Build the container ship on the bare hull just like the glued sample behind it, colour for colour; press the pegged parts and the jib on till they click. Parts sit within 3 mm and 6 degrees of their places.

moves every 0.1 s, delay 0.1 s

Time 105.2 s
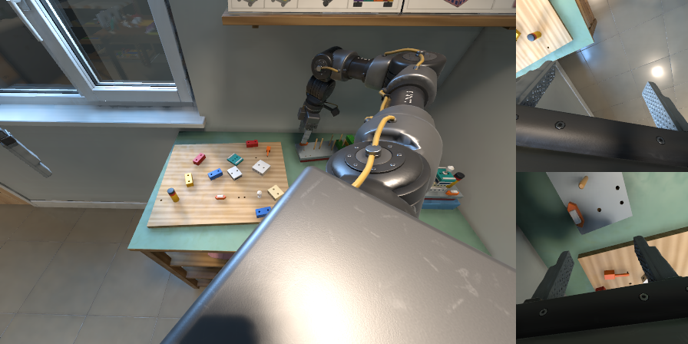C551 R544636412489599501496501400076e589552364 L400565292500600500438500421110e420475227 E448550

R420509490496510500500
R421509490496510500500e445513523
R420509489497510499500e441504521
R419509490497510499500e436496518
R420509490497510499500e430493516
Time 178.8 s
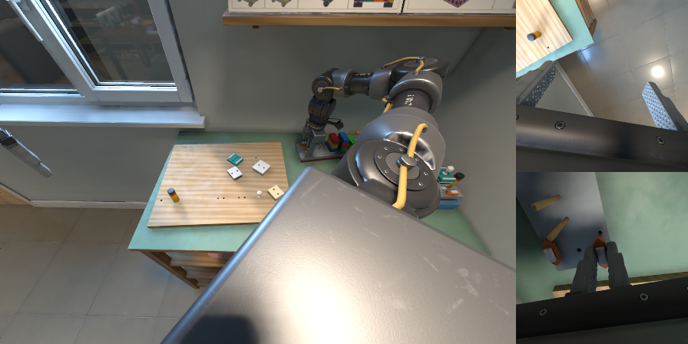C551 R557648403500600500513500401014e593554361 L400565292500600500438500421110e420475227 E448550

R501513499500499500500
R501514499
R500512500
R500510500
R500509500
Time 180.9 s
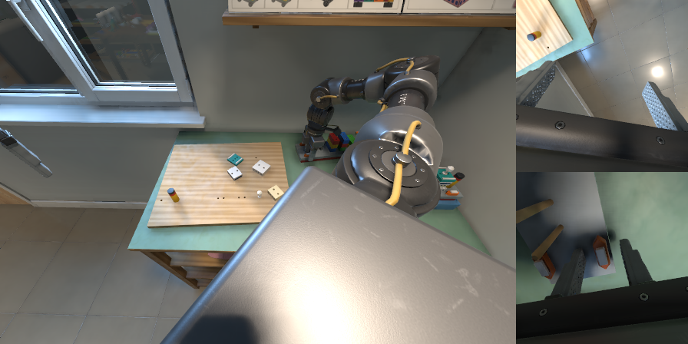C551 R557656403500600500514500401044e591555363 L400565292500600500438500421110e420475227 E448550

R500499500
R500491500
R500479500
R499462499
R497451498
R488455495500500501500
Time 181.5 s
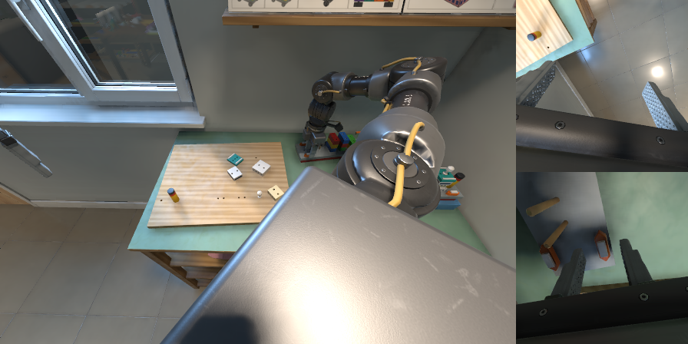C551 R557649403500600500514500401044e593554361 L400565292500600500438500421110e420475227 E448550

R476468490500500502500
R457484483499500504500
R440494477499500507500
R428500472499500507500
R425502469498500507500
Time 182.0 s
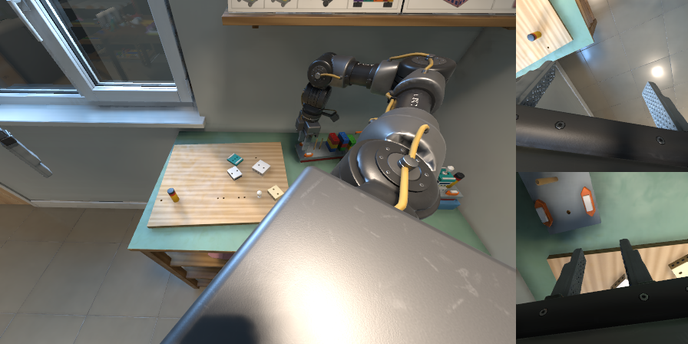C551 R546636399496600500514501401044e592553362 L400565292500600500438500421110e420475227 E448550

R423502468
R424502468497500502500e448492527
R424502468497500500500e437490528
R424501469497500500500
R425502469498500499500
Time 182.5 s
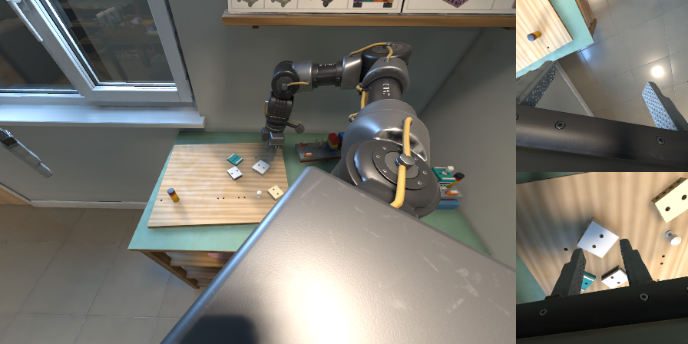C551 R509637384490599497513499401044e572550373 L400565292500600500438500421110e420475227 E448550

R426502469498500498500
R426502469500499496500e414495511
R427502470501500495500e409496502
R427503470502500495500e408497494
R427504470503500495500e409493486
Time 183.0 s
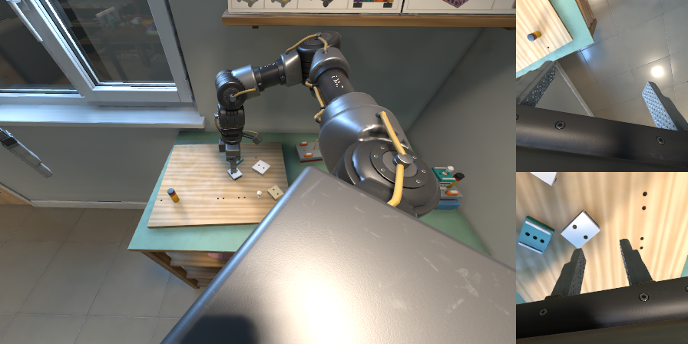C551 R474638369494600496514497401044e534547380 L400565292500600500438500421110e420475227 E448550

R426502470503500497500e409490476
R426502470503500498500e415494470
R428502471e427501468
R432502472e435504465
R444503477 Le499501500
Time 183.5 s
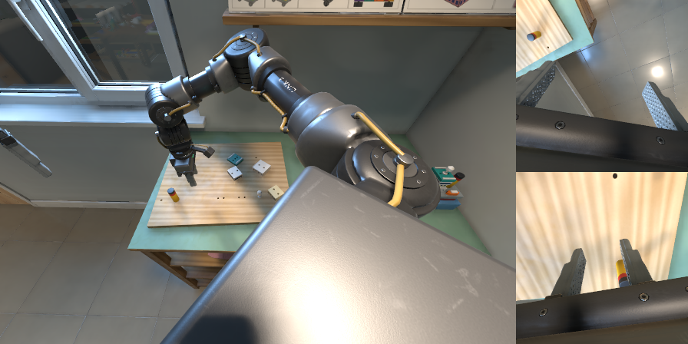C551 R440639356500600500513500401044e494545369 L400565292500600500438500421110e420475227 E448550

R459502483
R476500490
hold
R498500499
hold
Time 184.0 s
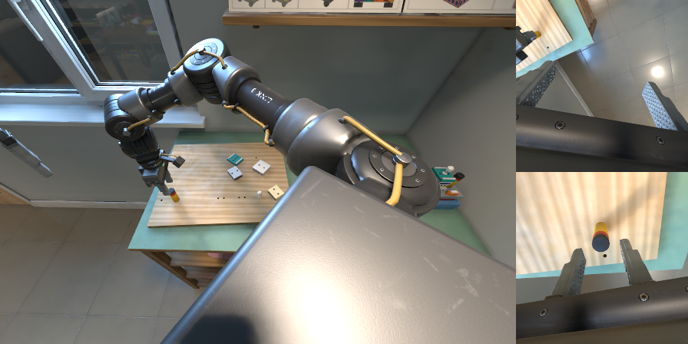C550 R422640349500600500513500401044e477546359 L400565292500600500438500421110e420475227 E448550

hold
R500510501
R500521502
R500532502
R500534502
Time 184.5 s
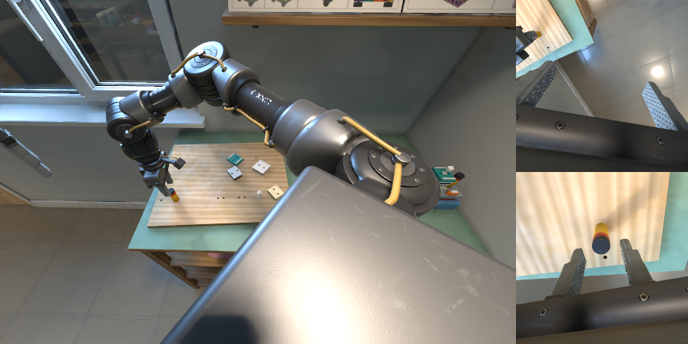C550 R422643349500600500513500401044e477549359 L400565292500600500438500421110e420475227 E448550

R500529501
R500521500
R500511499
hold
hold
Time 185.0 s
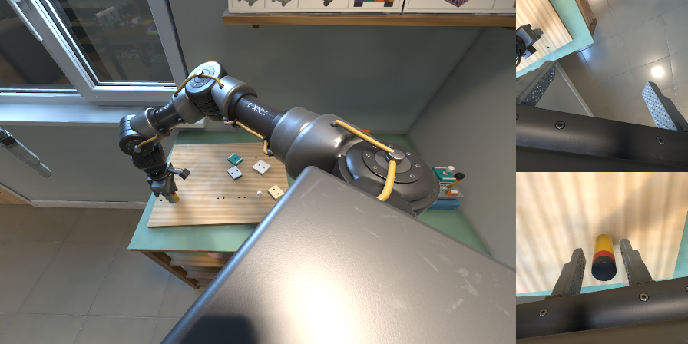C551 R422655349500600500513500401044e475557357 L400565292500600500438500421110e420475227 E448550

hold
hold
R500500500500500500470
hold
hold
hold
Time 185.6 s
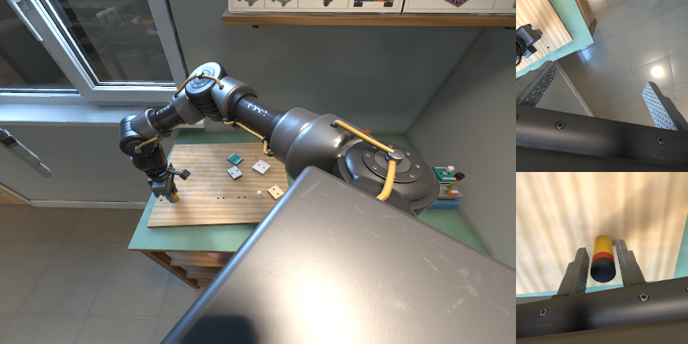C551 R422655349500600500513500401027e475557357 L400565292500600500438500421110e420475227 E448550

hold
hold
R500494501
R500483501
R503471502
R507464503
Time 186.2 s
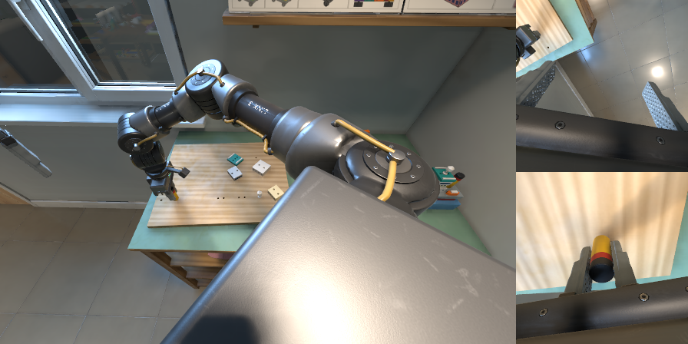C551 R422652349500600500513500401023e476556358 L400565292500600500438500421110e420475227 E448550

R519468508
R534479516
R551491524e547488530
R562497530
R569499533
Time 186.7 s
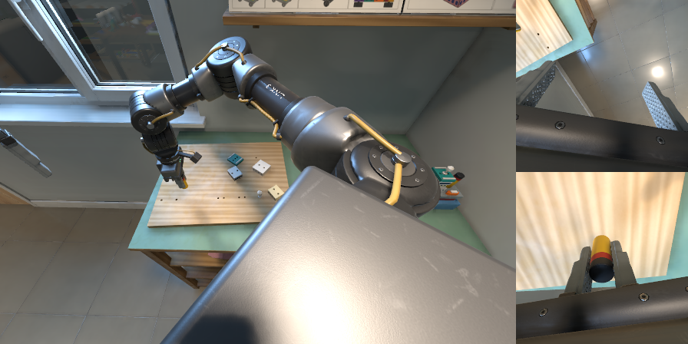C550 R436641356500600500513500401023e488548366 L400565292500600500438500421110e420475227 E448550

R570498534
R570499533
R570499533e569495516
R569499533
R569498533
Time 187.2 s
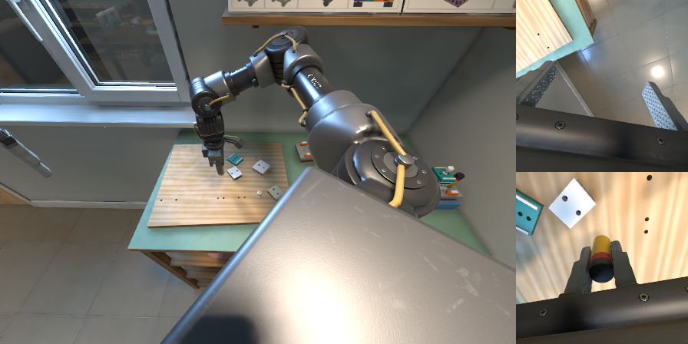C551 R468641371499600500513500401023e520546378 L400565292500600500438500421110e420475227 E448550

R570499533
R570499533
R571499534
R570499533
R569498533
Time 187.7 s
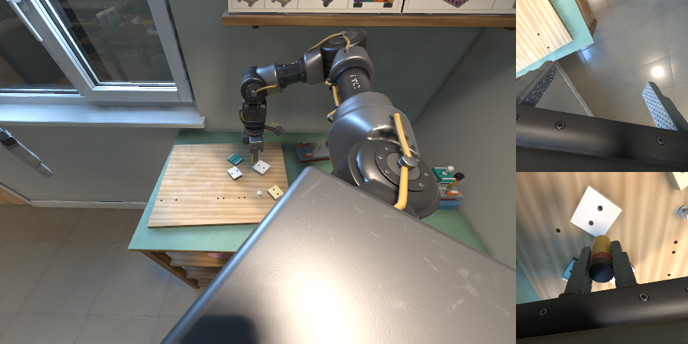C551 R501641387499600500513500401023e553547378 L400565292500600500438500421110e420475227 E448550

R569498533
R569499533
R570499533
R568500532
R565502532
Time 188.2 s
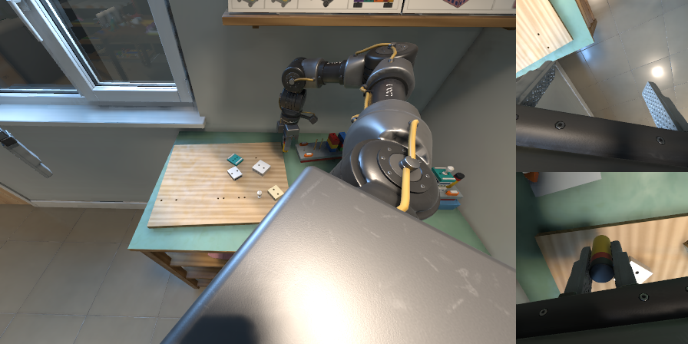C551 R533640402499600499513500401023e578550370 L400565292500600500438500421110e420475227 E448550

R554507526
R541511520
R524510512
R511506506
hold
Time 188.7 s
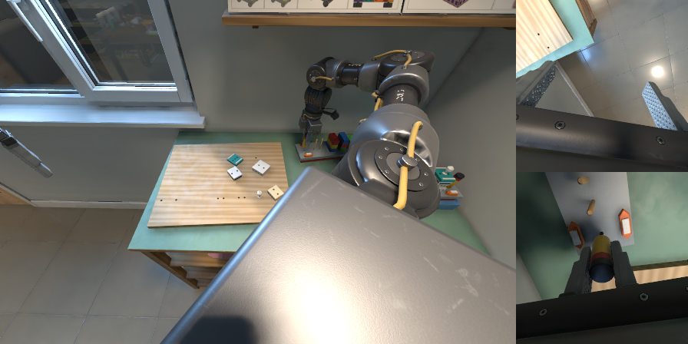C551 R554644412499600500513500401023e586553366 L400565292500600500438500421110e420475227 E448550

hold
hold
hold
R499507499
R498513498
R499516498
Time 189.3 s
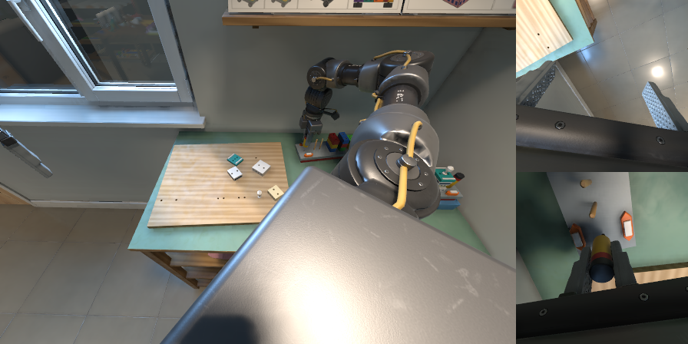C551 R554644412500600500513500401023e586553366 L400565292500600500438500421110e420475227 E448550

R499512499
R500510499
R500509499
R500510499
R500510500
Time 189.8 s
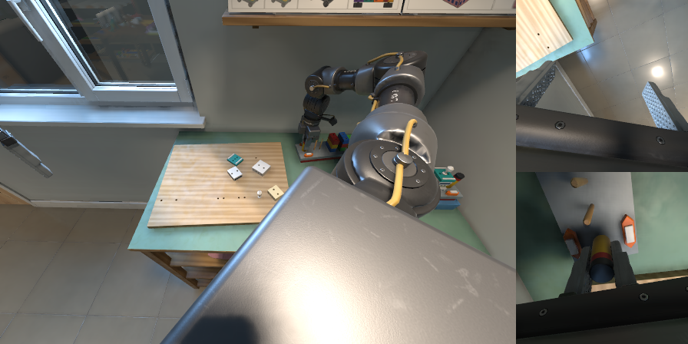C551 R554650412500600500513500401023e584554367 L400565292500600500438500421110e420475227 E448550

hold
hold
R500506499
R500505499
R500504499
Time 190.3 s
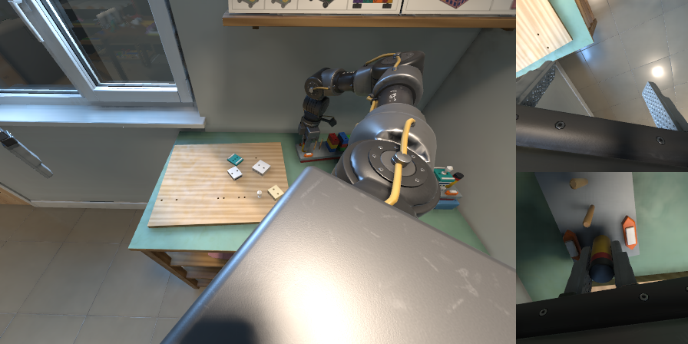C550 R554651413500600500513500401023e584554368 L400565292500600500438500421110e420475228 E448550

hold
hold
R500500501
hold
hold
hold
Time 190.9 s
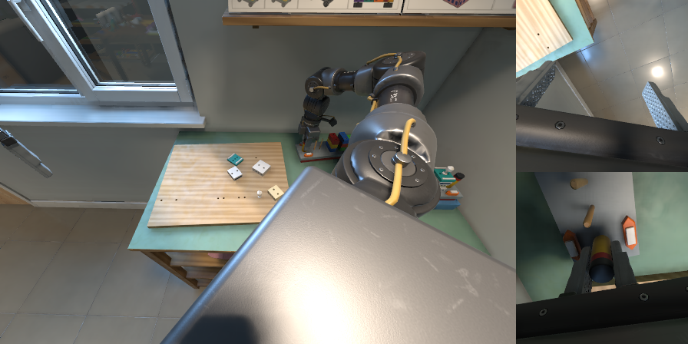C550 R554651412500600500513500401023e584554367 L400565292500600500438500421110e420475227 E448550

hold
R500500500500500500540
R500500500500500500540
R500500500500500500540
R500500500500500500540
R500500499500500500535
hold
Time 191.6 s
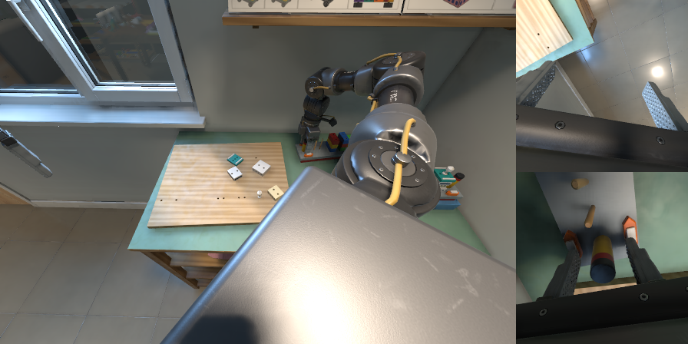C551 R554651412499600500513500401064e584554367 L400565292500600500438500421110e420475227 E448550

hold
hold
R500497500
R499489499
R498477499
R496465498500501500500
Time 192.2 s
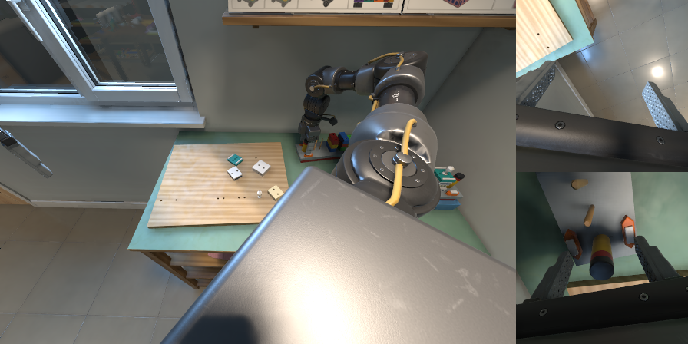C551 R554649412499600500513500401077e585554367 L400565292500600500438500421110e420475227 E448550

R491462495500503500500
R476470488500508501500
R461485481499515503500
R445499473499524504500
R437510469498530504500
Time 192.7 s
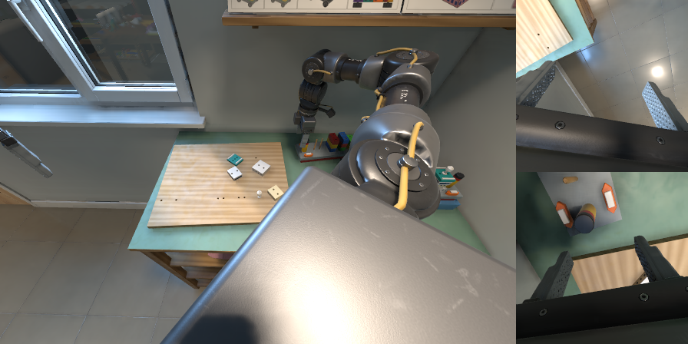C550 R544637407497600500500500400077e587552366 L400565292500600500438500421110e420475227 E448550

R433520467498535501500
R435527467498536498500e453500524
R438530468498533496500e443501524
R445528472499527497500
R457522478500519498500
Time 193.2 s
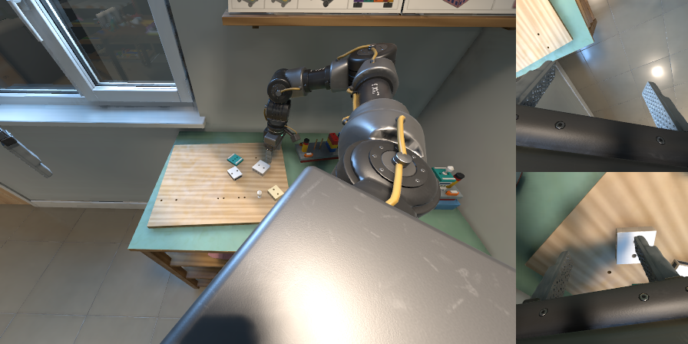C551 R514647392499600500449499414077e570552374 L400565292500600500438500421110e420475227 E448550

R471515484500511499500
R485507491500505500500
hold
hold
hold
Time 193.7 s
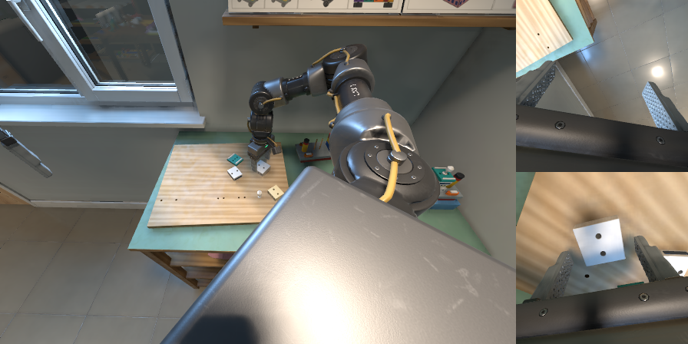C551 R504652387500600500437500422077e556554378 L400565292500600500438500421110e420475227 E448550

R500508501
R501517501
R502521501
R501517500
R500510500
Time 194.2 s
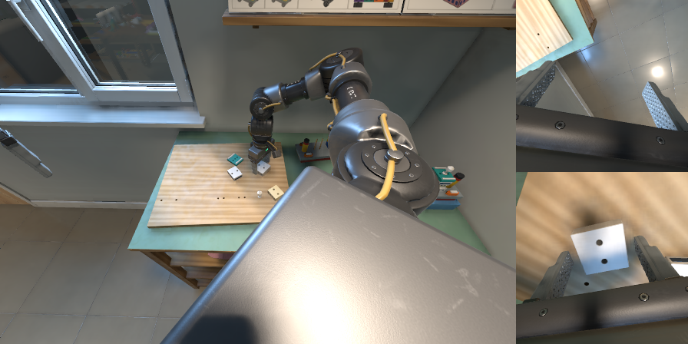C551 R504657387500600500437500422077e556556378 L400565292500600500438500421110e420475227 E448550

hold
R500500500
hold
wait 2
R500500500500500500474
hold
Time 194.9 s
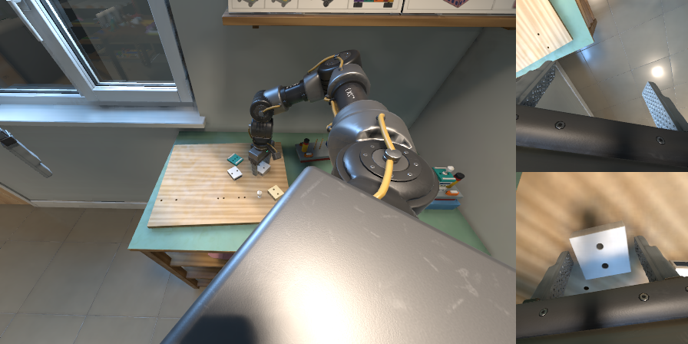C551 R504659387500600500437500422077e555557378 L400565292500600500438500421110e420475227 E448550

hold
hold
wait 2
R500498500500500500493
R501488500500500500504
R503476501500499500500
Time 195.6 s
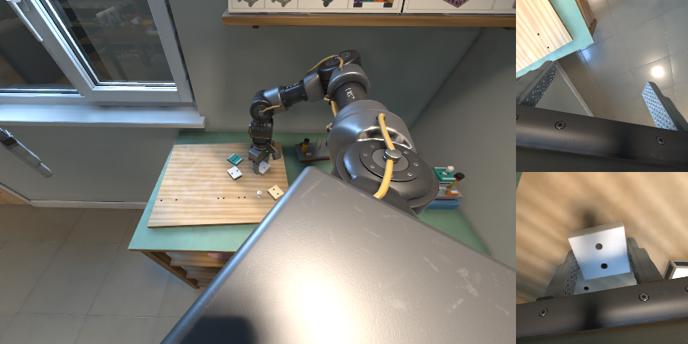C551 R504660387500600500437500422057e555557378 L400565292500600500438500421110e420475227 E448550

R513467505500496500500
R527465510500491500500
R546466518500484500500
R560468525500478500500
R568471528500474500500
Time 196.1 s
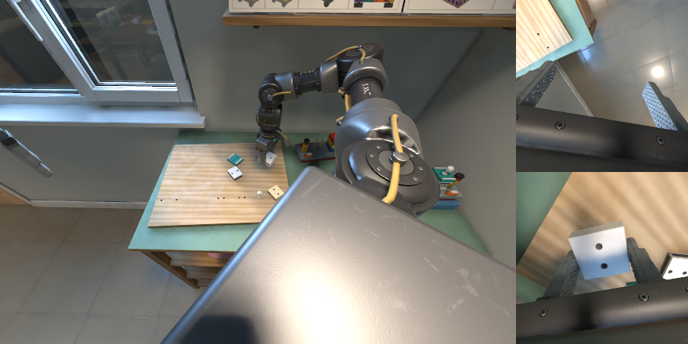C551 R513646391500600500446500416057e567552375 L400565292500600500438500421110e420475227 E448550

R570473529500471499500
R571479529500470499500
R572486530500470499500
R571494529500473499500
R568500528501477499500
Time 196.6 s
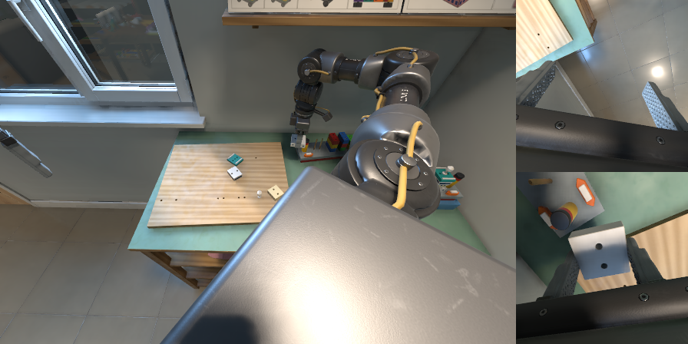C551 R545635404499600499488499401057e588552365 L400565292500600500438500421110e420475227 E448550

R555504523501484499500
R539506517501490499500
R521504510501495499500
hold
hold
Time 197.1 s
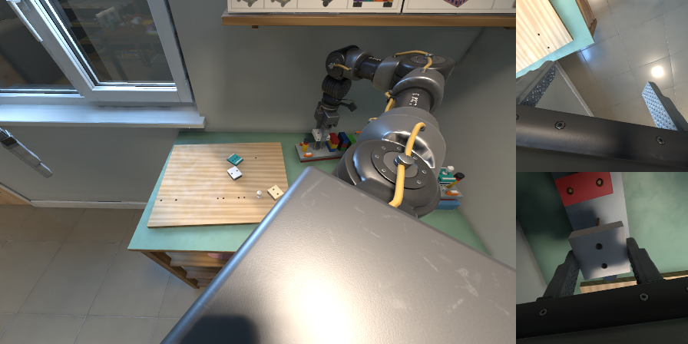C551 R568636413499600499513499401057e592553361 L400565292500600500438500421110e420475227 E448550

hold
hold
R499505500
R499510499500499500500
R499512499
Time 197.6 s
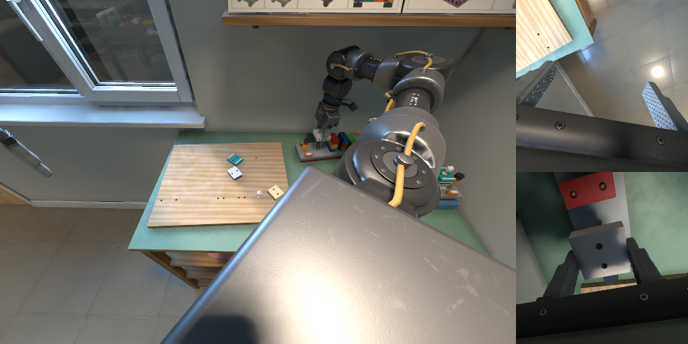C551 R569636414500600500513500401057e593553361 L400565292500600500438500421110e420475227 E448550

R499512499
R499516500
R500522500
R501528499
R500531500
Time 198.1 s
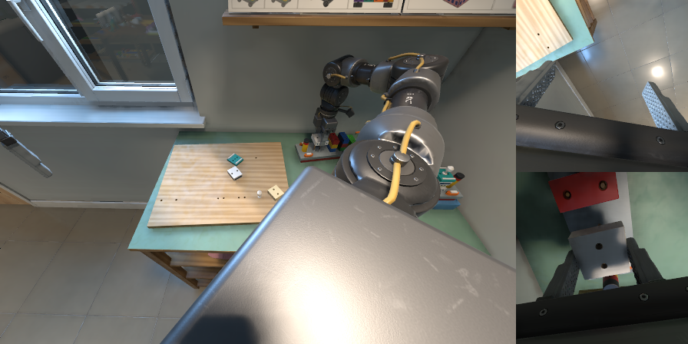C551 R569644414500600500514500401057e591553363 L400565292500600500438500421110e420475227 E448550

R500527500
R500520500
R500510499
hold
hold
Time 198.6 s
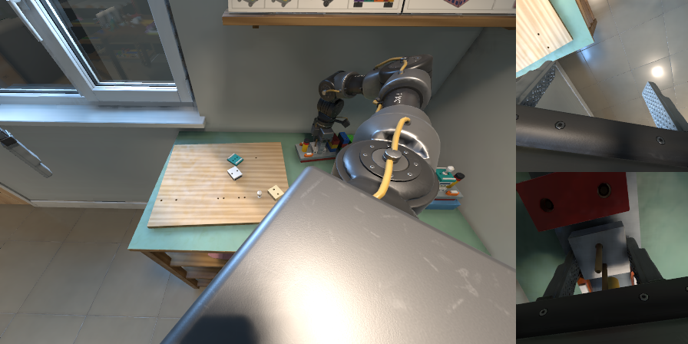C551 R569655414500600500514500401057e588555364 L400565292500600500438500421110e420475227 E448550

hold
hold
R500500500500500500513
hold
hold
hold
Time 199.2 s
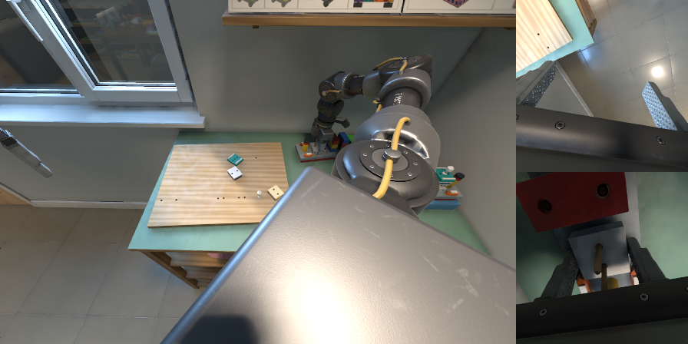C551 R569655414500600500514500401061e588555365 L400565292500600500438500421110e420475227 E448550

hold
hold
R500493500
R500483500
R499469500
R499456499
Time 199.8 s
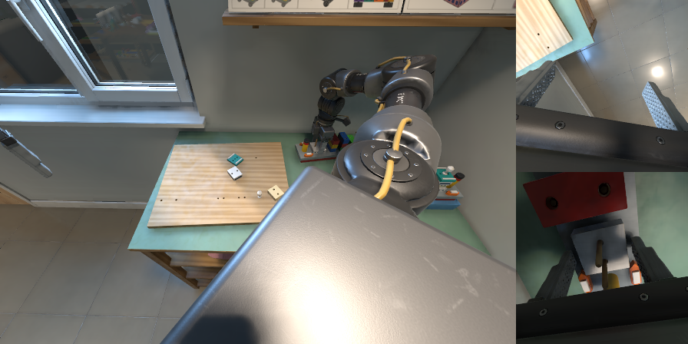C551 R569651414500600500514500401070e589554364 L400565292500600500438500421110e420475227 E448550

R495453494500502501500
R489462486500505501500
R477476474500511503500
R465489462500517506500
R456499451499524508500e519497484 Le500500500
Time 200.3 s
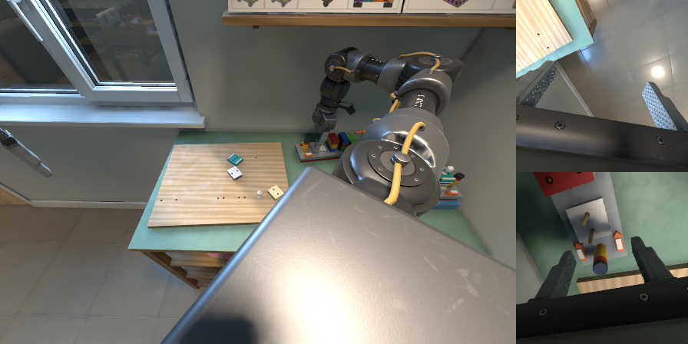C551 R563635408498600501505501400070e596553359 L400565292500600500438500421110e420475227 E448550

R451506445498529508500e515495489
R450512442496533506500
R450517442495535502500
R451522442494536497500
R452524443495535494500
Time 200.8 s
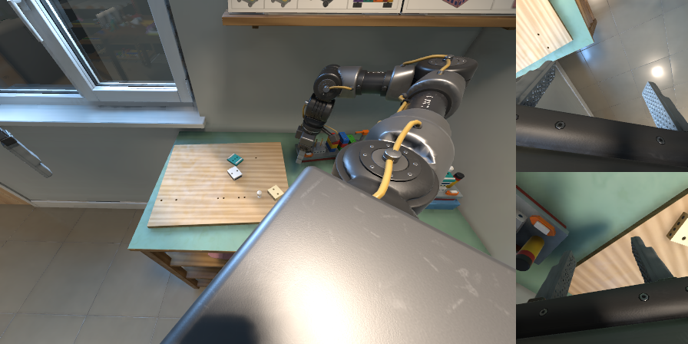C550 R541639383491600501458497409070e600552356 L400565292500600500438500421110e420475227 E448550

R453525443497533494500
R456523446498528495500
R462519453499521496500e444511530
R471514464499514498500
R482508479500508499500
